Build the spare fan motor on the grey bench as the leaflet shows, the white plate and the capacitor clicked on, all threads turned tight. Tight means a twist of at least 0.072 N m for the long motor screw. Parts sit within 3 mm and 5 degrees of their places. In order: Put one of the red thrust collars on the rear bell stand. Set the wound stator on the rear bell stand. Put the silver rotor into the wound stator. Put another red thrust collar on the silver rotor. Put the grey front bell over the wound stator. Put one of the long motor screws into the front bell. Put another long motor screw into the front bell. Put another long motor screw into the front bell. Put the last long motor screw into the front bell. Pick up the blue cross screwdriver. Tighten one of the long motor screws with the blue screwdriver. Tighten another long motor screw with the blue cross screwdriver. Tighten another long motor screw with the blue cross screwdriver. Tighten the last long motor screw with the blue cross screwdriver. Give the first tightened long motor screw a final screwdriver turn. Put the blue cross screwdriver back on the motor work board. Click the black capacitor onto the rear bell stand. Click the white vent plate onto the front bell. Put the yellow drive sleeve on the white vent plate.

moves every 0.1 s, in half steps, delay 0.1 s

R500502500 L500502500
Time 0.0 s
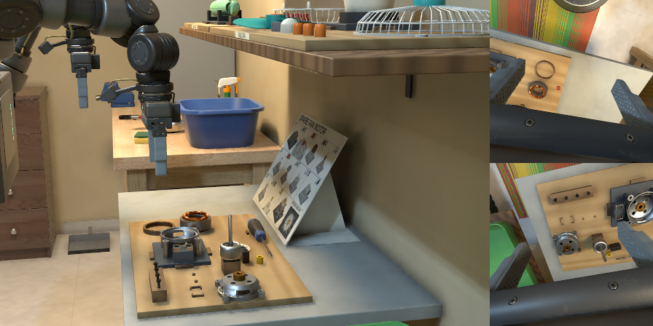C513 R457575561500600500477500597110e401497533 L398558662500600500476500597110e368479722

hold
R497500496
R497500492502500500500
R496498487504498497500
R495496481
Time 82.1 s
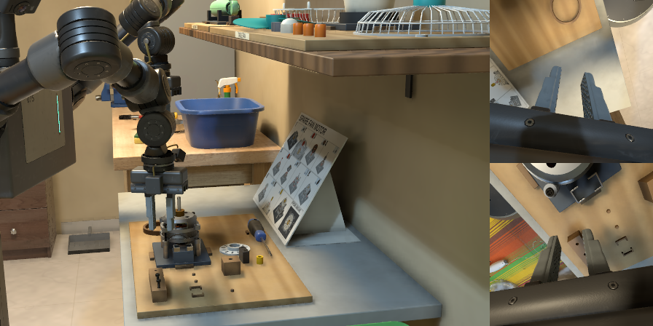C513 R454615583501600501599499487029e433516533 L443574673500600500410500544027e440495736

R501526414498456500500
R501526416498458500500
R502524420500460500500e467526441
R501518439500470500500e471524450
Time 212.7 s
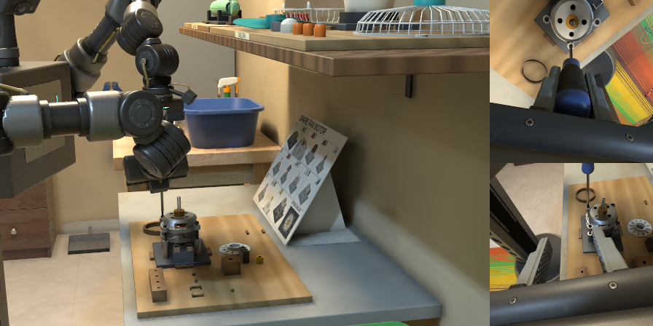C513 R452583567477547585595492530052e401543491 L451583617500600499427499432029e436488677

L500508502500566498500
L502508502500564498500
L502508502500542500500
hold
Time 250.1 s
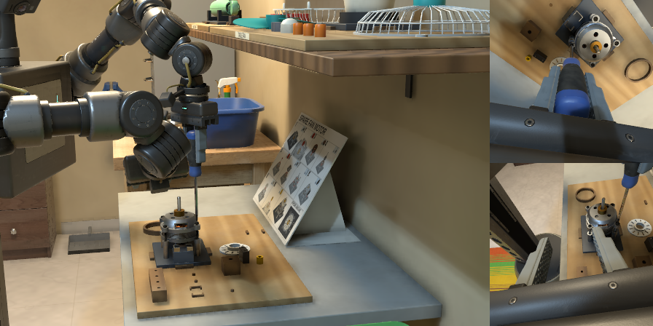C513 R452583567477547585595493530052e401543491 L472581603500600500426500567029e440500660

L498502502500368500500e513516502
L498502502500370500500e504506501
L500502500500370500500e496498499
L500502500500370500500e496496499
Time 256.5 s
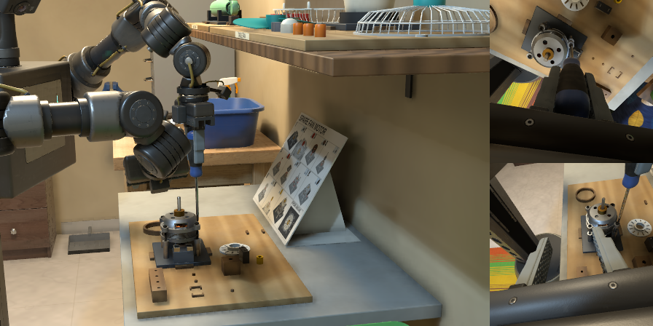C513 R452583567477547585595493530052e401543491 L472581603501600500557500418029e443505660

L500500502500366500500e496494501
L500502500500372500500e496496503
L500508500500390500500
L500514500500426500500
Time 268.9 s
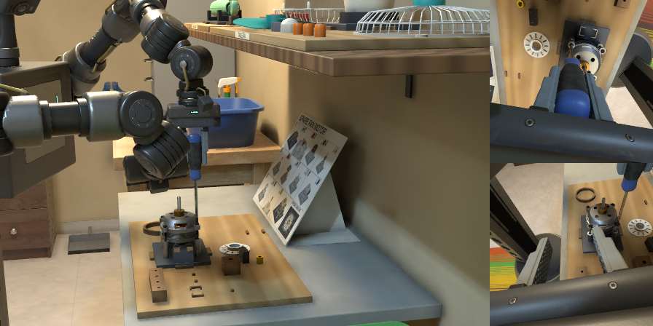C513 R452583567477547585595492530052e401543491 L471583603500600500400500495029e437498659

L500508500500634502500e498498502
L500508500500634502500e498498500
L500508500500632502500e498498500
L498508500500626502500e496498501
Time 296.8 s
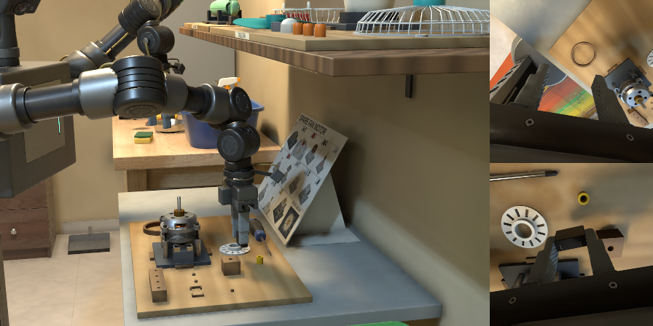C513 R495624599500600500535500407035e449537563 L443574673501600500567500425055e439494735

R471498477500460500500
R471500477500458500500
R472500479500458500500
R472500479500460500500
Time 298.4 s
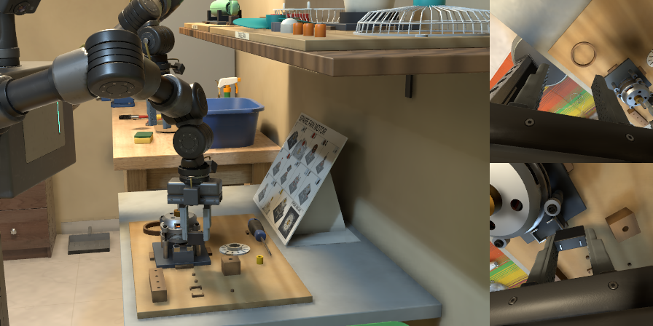C513 R471622592500600500600500491035e442525546 L443574673501600500567500425055e439494735

R469500510500464500500
R475500509500472500500
R483500505500480500500
hold
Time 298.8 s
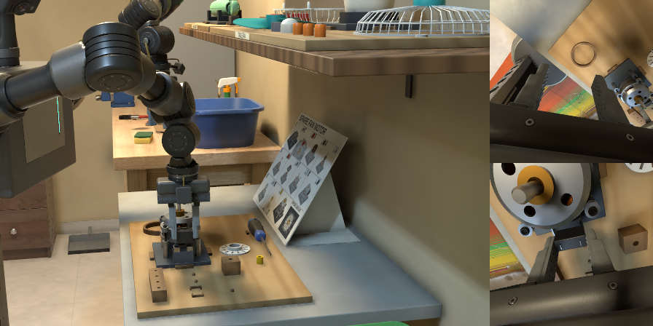C513 R465621594500600500599500515035e441523546 L443574673501600500567500425055e439494735

hold
hold
R500502500502500500500
R502506502512500498500
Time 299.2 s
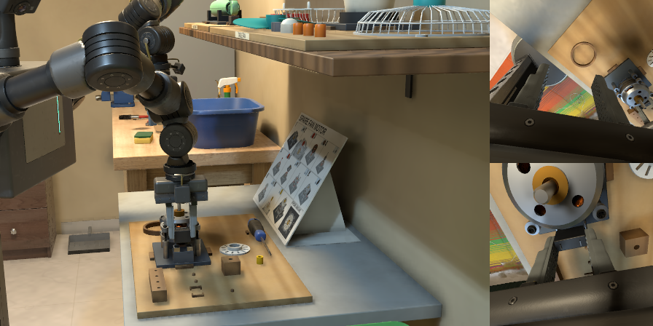C513 R464621594500600500598500519035e441522546 L443574673501600500567500425055e439494735

R503510504524500496500
R502512502524500496500
R502514500514500498500
R500512498
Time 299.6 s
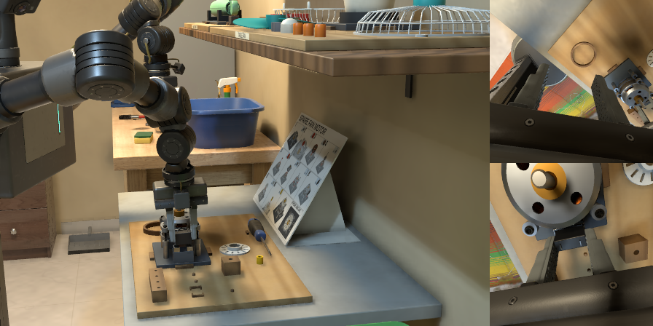C513 R465623594503599512598495519035e439526538 L443574673501600500567500425055e439494735

R495508495
R495506495496500501500
R497506496492500501500
R500508500488500502500
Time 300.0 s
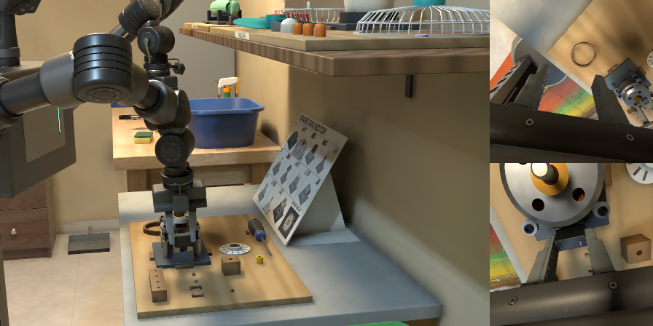C513 R464624594503599512598495519035e439527536 L443574673501600500567500425055e439494735

R500510502484500503500
R501510504482500503500
R501512504487500504500
R501516504
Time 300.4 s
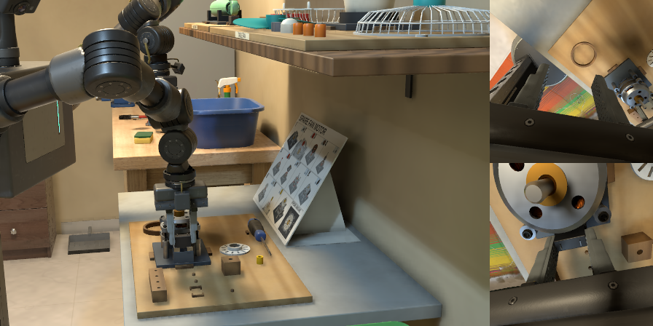C513 R464625594501600501598499519035e441526544 L443574673501600500567500425055e439494735

R500518502
R500520500
hold
R500508500
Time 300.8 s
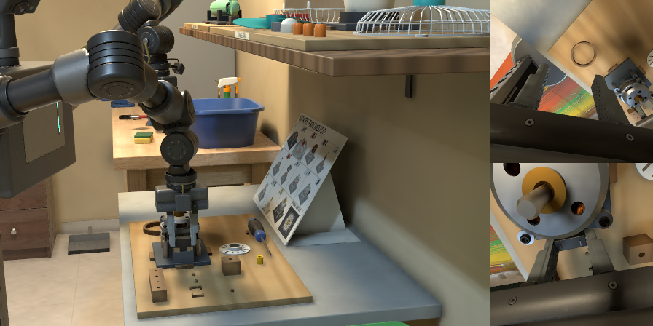C513 R464626594500600500598500519035e442526546 L443574673501600500567500425055e439494735

R500506500
R500504500
R500502500
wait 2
R500502502500500500510
hold
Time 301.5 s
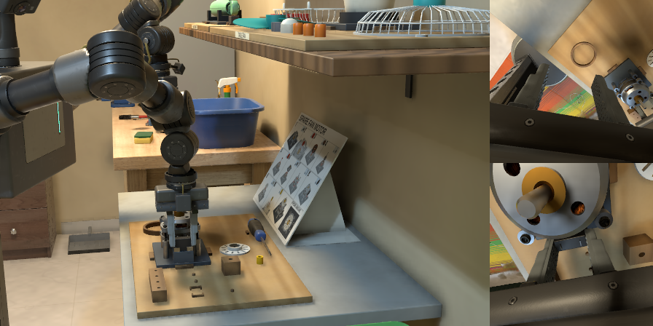C513 R464626594500600500598500519035e442526546 L443574673501600500567500425055e439494735

hold
hold
hold
hold
R500482498
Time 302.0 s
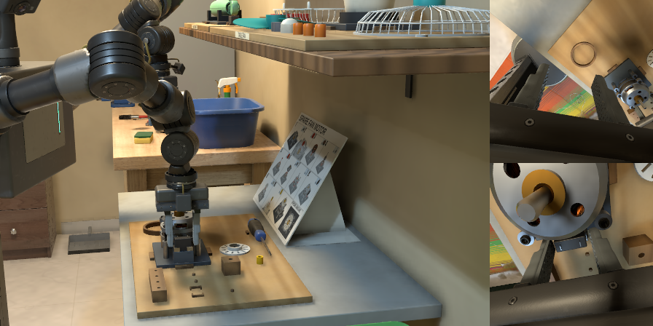C513 R464626595500600500598500519045e442526547 L443574673501600500567500425055e439494735

R500460500
R502428500
R509408503500500500510e470426503
R536422508
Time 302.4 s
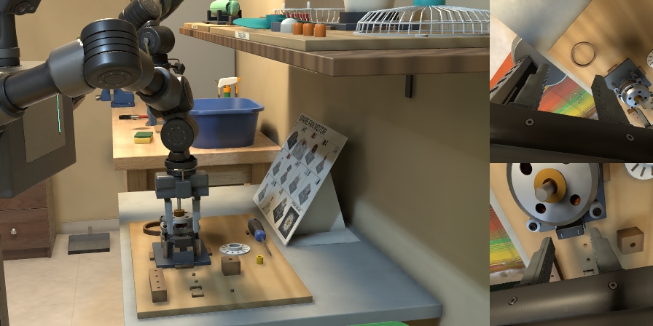C513 R465616594500600500598500519045e440521546 L444574673501600500567500425055e439494735

R564458517
R588500527
R596526540
R583550556
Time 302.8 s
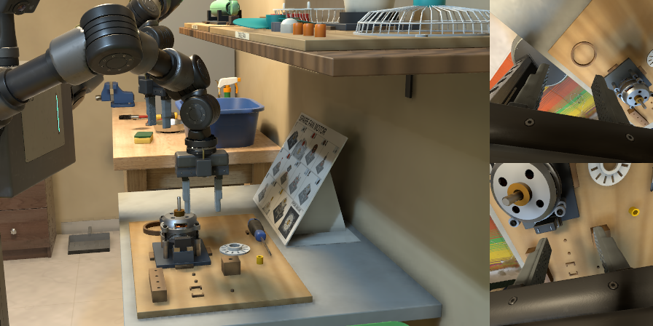C513 R478609598499600500598501519055e440515552 L443574673501600500567500425055e439494735

R561566570500500498500
R544576577
R536578575
R524568555
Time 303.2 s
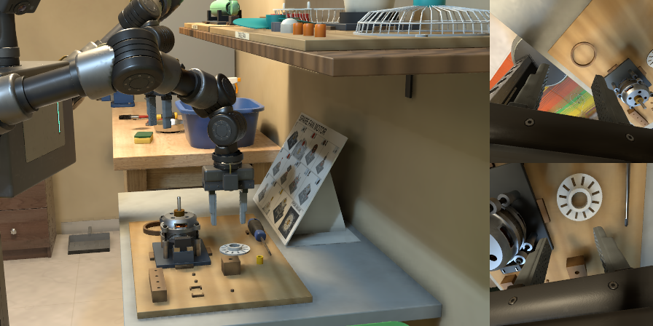C513 R490621612499600500598501519055e447526570 L443574673501600500567500425055e440494735

R514550530
R506528511
hold
hold
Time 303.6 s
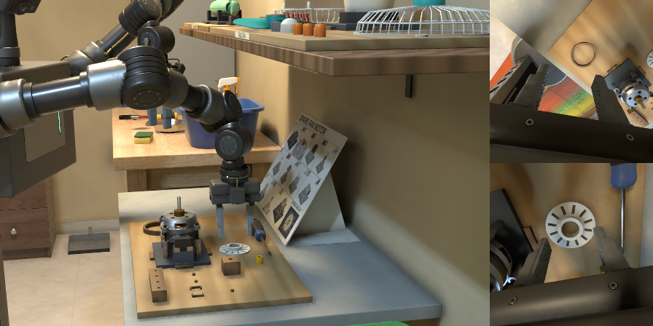C513 R492629617500600500598500519055e449535580 L444574673501600500567500425055e440494735

hold
hold
R500508500
R498516500
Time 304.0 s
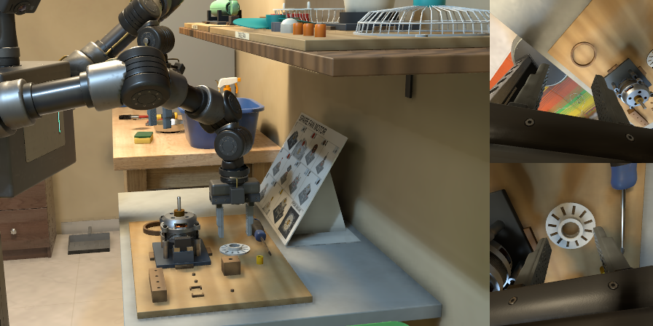C513 R492629617500600500598500519055e449535580 L444574673501600500567500425055e440494735

R498530500
R498538500
R500536500
R500526500
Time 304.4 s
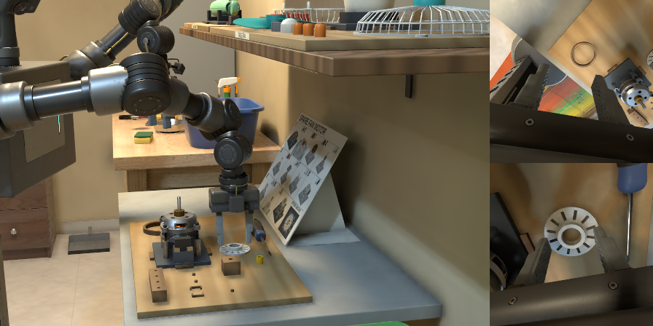C513 R492635618500600500598500519055e449538580 L443574673501600500567500425055e439494735

hold
hold
hold
R500502500500500500466
hold
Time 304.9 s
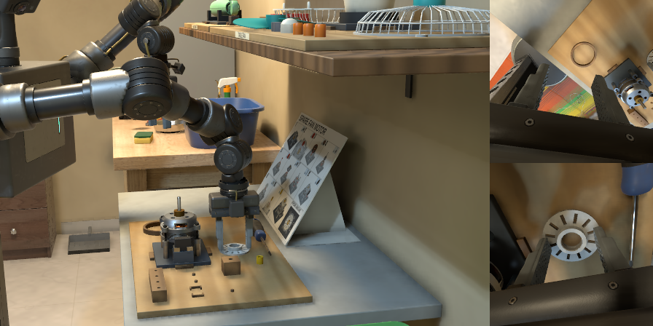C513 R492637618500600500598500519055e450540580 L443574673501600500567500425055e439494735

hold
hold
hold
hold
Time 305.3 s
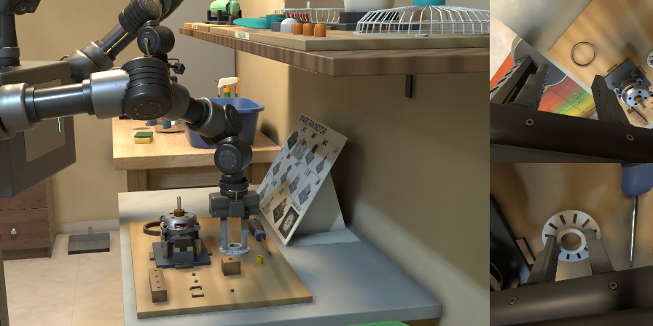C513 R492637618500600500598500519033e450541580 L443574673501600500567500425055e440494735

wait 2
R500486500
R500466500
R498432500
R490410502
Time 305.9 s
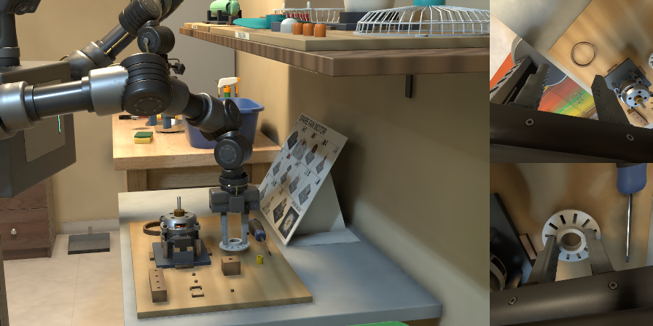C513 R492632618500600500598500519033e449538580 L444574673501600500567500425055e440494735

R473398507500502500500
R451402513500506500500
R430410517500508500500
R417418513500510502500
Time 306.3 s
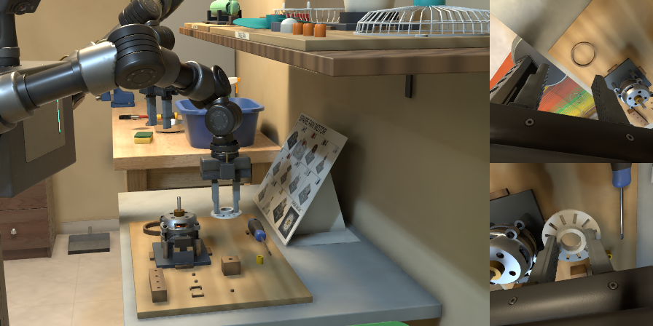C513 R486613619501600500599499517033e446524576 L444574673501600500567500425055e440494735

R414422495500510502500
R420424476500510502500
R427430458500510502500
R436444450500508502500e460446436
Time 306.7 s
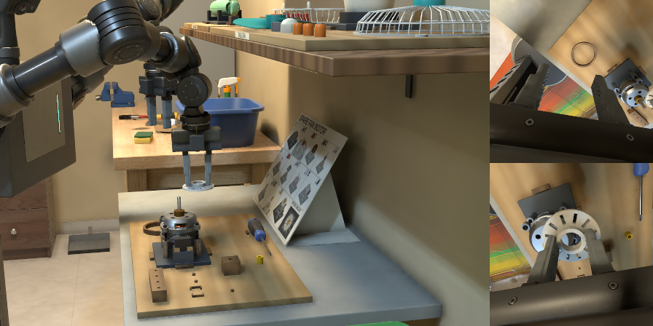C513 R470597618501600500599499511033e441512567 L443574673501600500567500425055e440494735

R452480458500506502500
R468518471498504502500
R485550486
R495564497
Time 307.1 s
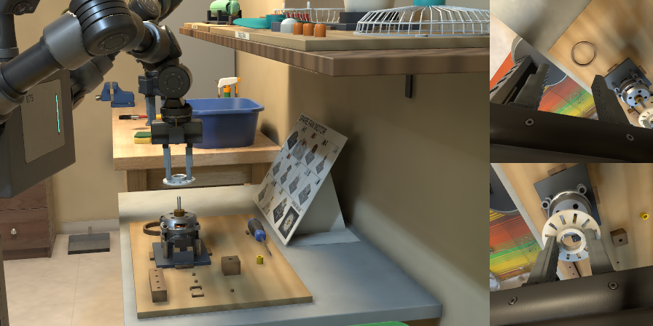C513 R461594610500600500600500507033e436506557 L443574673501600500567500425055e439494735

R500562500
R500554500
R498540500
R498528500
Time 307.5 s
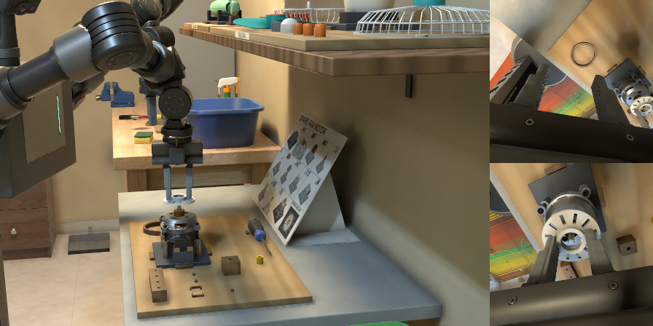C513 R461605610500600500600500507033e440514557 L444574673501600500567500425055e439494735

R500514500
hold
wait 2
R500502500
R500504500502500500500
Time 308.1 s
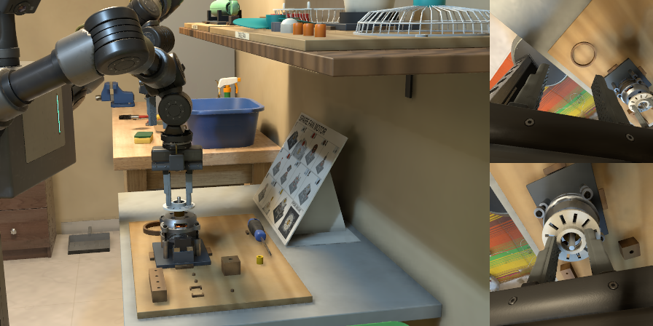C513 R461608610500600500600500507033e441516557 L443574673501600500567500425055e439494735

R500506498508500501500
R501508496515500503500
R501510496515502503500
R500512498511500502500
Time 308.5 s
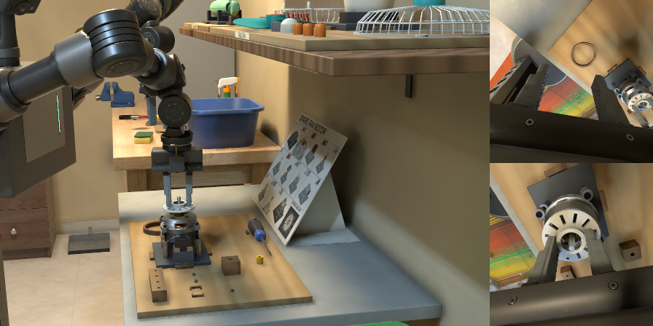C513 R461608610499600504600500507033e441518553 L443574673501600500567500425055e439494735

R498510500
R499508506500500500500
R499506506
R499506504496500499500
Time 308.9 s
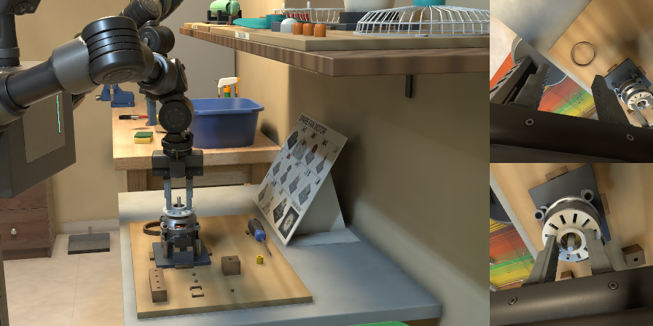C513 R461610610498600509600501506033e441520550 L443574673501600500567500425055e439494735

R500508500492500499500
R500510500487500498500
R500512498487500498500
R500512500491500497500
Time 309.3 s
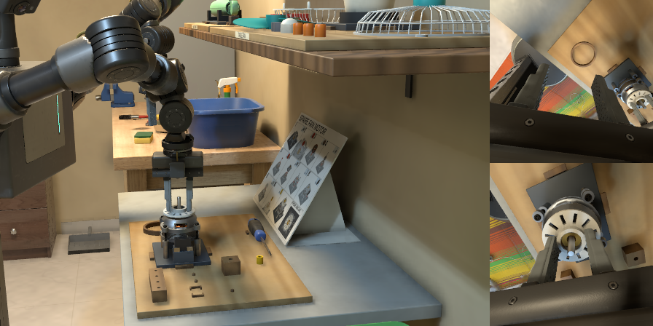C513 R461611610499600504600501506033e442519554 L443574673501600500567500425055e439494735

R500514500
R500514500
R500516500
R500520500
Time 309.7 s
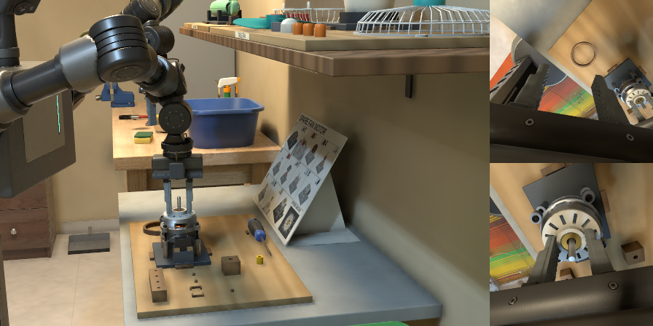C513 R461612610500600500600500506033e443520557 L443574673501600500567500425055e439494735

R500524500
R500530498
hold
R500522500
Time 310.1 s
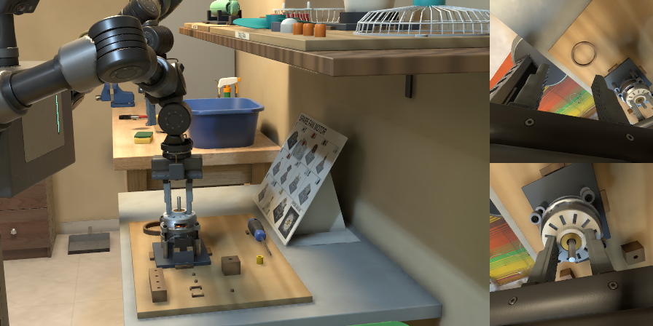C513 R461613610501600500600499506033e443520557 L443574673501600500567499425055e440494735

R500518500
R500512500
R500508500
R500504500
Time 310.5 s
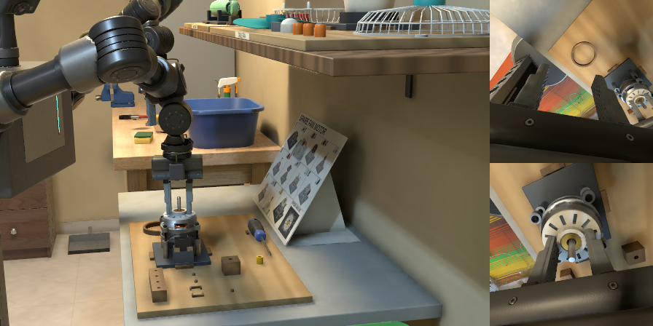C513 R461613610500600500600500506033e443520557 L443574673501600500567500425055e439494735

R500500500
hold
hold
R500500500500500500510
hold
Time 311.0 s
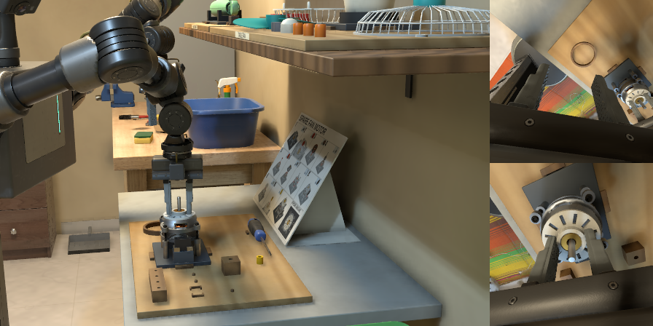C513 R461613610500600500600500506033e443520557 L443574673501600500567500425055e439494735

hold
hold
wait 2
R500486500
R500464500
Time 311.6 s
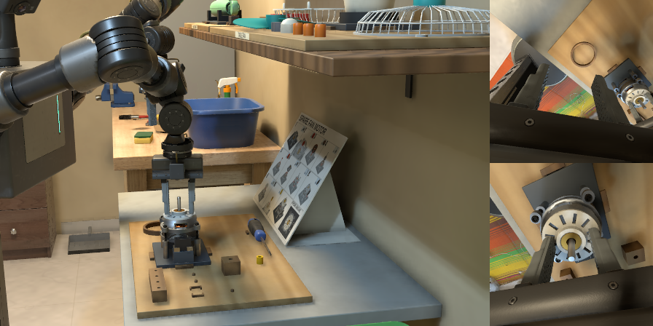C513 R461613610500600500600500506043e443520557 L443574673501600500567500425055e439494735

R502432498e473442497
R505414495500500500491
R523430480
R542466464
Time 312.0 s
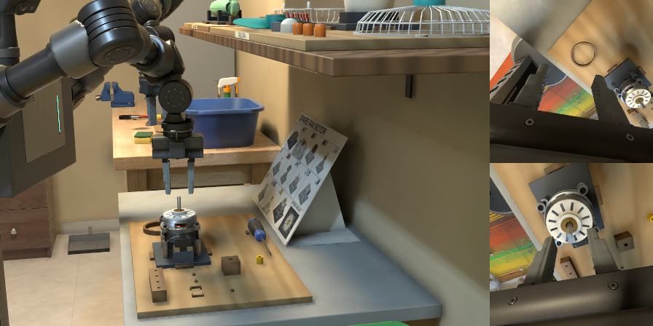C513 R462599609500600500600500506034e439511556 L443574673501600500567500425055e439494735

R566512452
R583546451
R589570466
R592580479
